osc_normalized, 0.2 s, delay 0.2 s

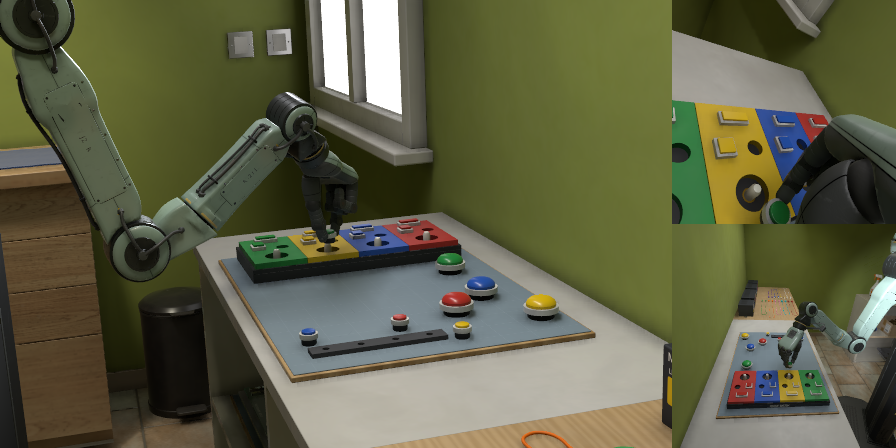R 492 287 99, 1 0 -100, 46 89 0, 11, tips 20 35 149, 21 78 150, 8 54 76, -13 51 68. Base. Camera 678 -1611 572, -9 97 -24, 100 8 -5

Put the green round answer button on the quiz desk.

[-0.211, 0.144, -0.012, 0.000, 0.000, 0.000, 1.00, 0.000, 0.000, 0.000, 0.000, 0.000, 0.000, 0.000, 0.000, 0.000, 0.000, 0.000, 0.000, 0.000, 0.000, 0.000]
